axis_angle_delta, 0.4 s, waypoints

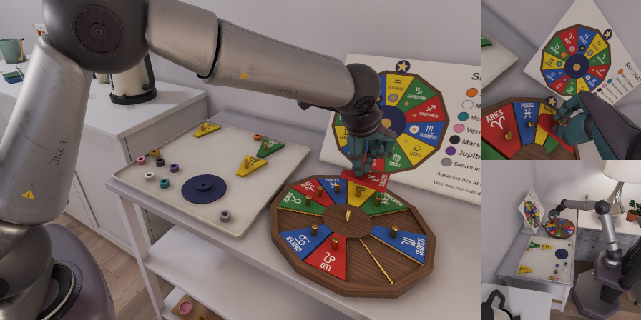R 662 -229 103, 1 -12 -99, 100 9 0, 4, tips 15 37 124, 24 56 126, 6 56 125, -10 42 59, -22 40 54. Base. Camera 133 -420 462, 56 62 -55, 73 -69 -3

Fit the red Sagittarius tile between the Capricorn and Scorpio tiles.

position: -1.9 -8.5 -2.3; rotation: -0.04 -0.05 1.00 30.2; gripper: 0.0; thumb: 0.1 0.6 -0.2; index: -0.1 -0.3 -0.2; middle: 0.0 -0.1 0.0; ring: 0.0 -0.1 0.1; little: 0.0 0.0 0.2
base: 0.0 0.0 0.0
